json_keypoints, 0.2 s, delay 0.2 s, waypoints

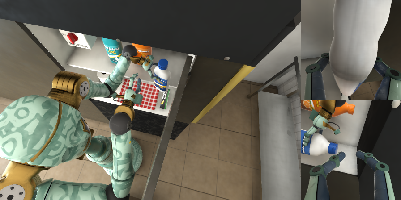R 248 248 1557, 2 100 -7, -29 7 96, 15, tips 0 -13 96, 0 12 97. L 315 375 1420, 91 -22 -34, -23 -97 -1, 39, tips 0 29 96, 0 -21 96. Camera 360 -12 2009, -10 38 -92, 97 24 -1
{"right": {"points": [245.5, 128.0, 1565.6, 252.5, 246.4, 1540.6, 242.6, 249.0, 1573.6], "thumb": [0.0, -13.4, 96.0], "index": [0.0, 12.1, 96.9]}, "left": {"points": [205.7, 400.5, 1461.2, 308.6, 345.7, 1420.0, 322.3, 403.4, 1420.4], "thumb": [0.0, 28.9, 96.1], "index": [0.0, -21.2, 96.2]}}

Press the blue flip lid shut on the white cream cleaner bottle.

{"right": {"points": [245.1, 82.1, 1563.6, 251.8, 200.3, 1532.4, 237.9, 203.4, 1578.3], "thumb": [0.0, -19.9, 96.5], "index": [0.0, 19.4, 96.9]}, "left": {"points": [237.9, 428.1, 1462.0, 349.8, 405.1, 1419.2, 350.4, 449.4, 1419.7], "thumb": [0.0, -5.0, 82.5], "index": [0.0, 21.0, 66.1]}}
